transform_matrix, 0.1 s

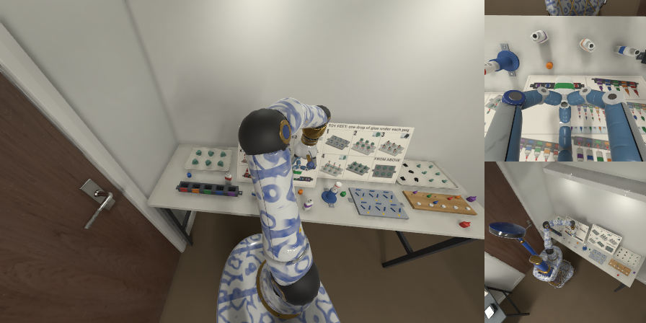R 430 -204 970, 0 0 -100, 73 68 0, 9, tips 0 -14 132, 11 5 132, -10 6 132. Base. Camera 18 135 1509, 67 -14 -73, -20 -98 0
matrix: -0.680 0.733 -0.001 0.430 0.733 0.680 0.003 -0.204 0.003 0.001 -1.000 0.970; gripper: 0.009; thumb: 0.000 -0.014 0.132; index: 0.011 0.005 0.132; middle: -0.010 0.006 0.132
base: 0.000 0.000 0.000

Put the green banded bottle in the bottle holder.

matrix: -0.686 0.727 -0.007 0.441 0.727 0.686 0.006 -0.149 0.009 -0.002 -1.000 0.964; gripper: 0.000; thumb: 0.000 -0.005 0.126; index: 0.000 -0.003 0.123; middle: 0.001 -0.002 0.123
